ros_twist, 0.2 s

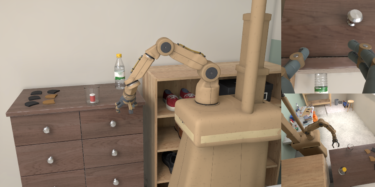R 417 -185 833, 7 -63 -78, 99 10 1, 56, tips 0 -35 122, 10 34 123, -10 36 124. Camera 590 1103 1324, -18 -94 -30, -98 20 -2

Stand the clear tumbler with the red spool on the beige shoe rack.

twist: {linear: {x: 0.129, y: -0.008, z: 0.185}, angular: {x: -0.31, y: -0.15, z: 0.62}}
gripper: {position: 0.089}
thumb: {thumb_x: 0.000, thumb_y: -0.053, thumb_z: 0.001}
index: {index_x: 0.000, index_y: 0.054, index_z: 0.001}
middle: {middle_x: 0.000, middle_y: 0.051, middle_z: 0.002}
